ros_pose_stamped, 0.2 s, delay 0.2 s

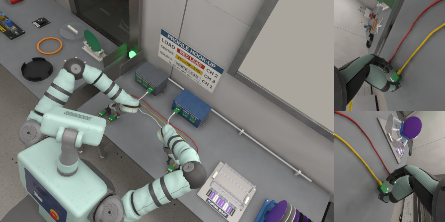R 467 -264 804, -30 1 -95, -1 -100 -1, 38, tips 13 14 104, 17 65 105, 4 65 105. L 472 156 804, -30 0 -95, -2 -100 1, 39, tips 13 -14 104, 18 -65 106, 4 -65 105. Base. Camera 93 -355 1900, 47 24 -85, 62 -77 12
right_pose: {position: {x: 0.4674, y: -0.2640, z: 0.8035}, orientation: {x: -0.989, y: 0.005, z: 0.151, w: 0.003}}
right_gripper: {position: 0.0385}
right_thumb: {thumb_x: 0.0127, thumb_y: 0.0138, thumb_z: 0.1043}
right_index: {index_x: 0.0174, index_y: 0.0645, index_z: 0.1055}
right_middle: {middle_x: 0.0039, middle_y: 0.0652, middle_z: 0.1051}
left_pose: {position: {x: 0.4719, y: 0.1560, z: 0.8044}, orientation: {x: 0.989, y: -0.008, z: -0.150, w: 0.002}}
left_gripper: {position: 0.0385}
left_thumb: {thumb_x: 0.0131, thumb_y: -0.0139, thumb_z: 0.1044}
left_index: {index_x: 0.0182, index_y: -0.0651, index_z: 0.1056}
left_middle: {middle_x: 0.0036, middle_y: -0.0649, middle_z: 0.1055}
base: {forward: 0.0000, left: 0.0000, turn_left: 0.000}

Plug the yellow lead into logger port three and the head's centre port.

right_pose: {position: {x: 0.4666, y: -0.2643, z: 0.7926}, orientation: {x: -0.989, y: 0.005, z: 0.149, w: 0.004}}
right_gripper: {position: 0.0384}
right_thumb: {thumb_x: 0.0126, thumb_y: 0.0139, thumb_z: 0.1043}
right_index: {index_x: 0.0173, index_y: 0.0644, index_z: 0.1054}
right_middle: {middle_x: 0.0038, middle_y: 0.0653, middle_z: 0.1050}
left_pose: {position: {x: 0.4711, y: 0.1564, z: 0.7932}, orientation: {x: 0.989, y: -0.008, z: -0.148, w: 0.002}}
left_gripper: {position: 0.0381}
left_thumb: {thumb_x: 0.0131, thumb_y: -0.0143, thumb_z: 0.1051}
left_index: {index_x: 0.0182, index_y: -0.0650, index_z: 0.1057}
left_middle: {middle_x: 0.0036, middle_y: -0.0648, middle_z: 0.1055}
base: {forward: 0.0002, left: 0.0000, turn_left: 0.000}
